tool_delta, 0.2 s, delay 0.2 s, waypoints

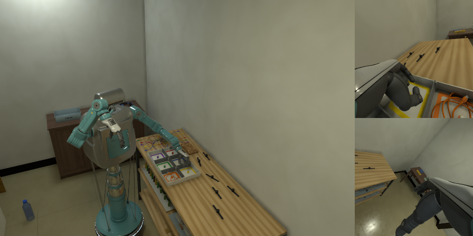R -326 767 1181, 0 100 0, 74 0 -68, 96, tips 15 -12 123, 21 106 124, 4 106 125. L 89 1310 1656, -5 87 -49, -96 8 25, 6, tips 18 -31 106, 18 -62 108, 6 -43 74. Base. Camera 1406, 1 46 89, 100 -3 0

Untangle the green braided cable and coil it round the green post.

R500499499 L492497492500499501498t500499500i500501500m500500499 B501500500
